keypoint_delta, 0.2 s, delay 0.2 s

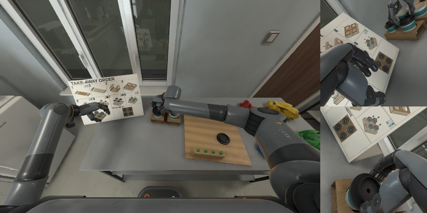R -16 554 467, 0 100 0, -68 0 74, 54, tips 16 10 124, 27 80 125, 6 82 125, -13 42 57. L -341 520 379, 21 97 13, -60 23 -77, 44, tips 17 -17 124, 26 -77 124, 6 -77 124, -15 -77 121. Base. Head 0 49. Camera 654, 0 75 66, 100 0 0

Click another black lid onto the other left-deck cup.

R500514500490500510510500489t503530495i499486498m500485497r500499500 L500500500498501496503499503t500500500i500501500m500501500r500500500 B500500500 E500500
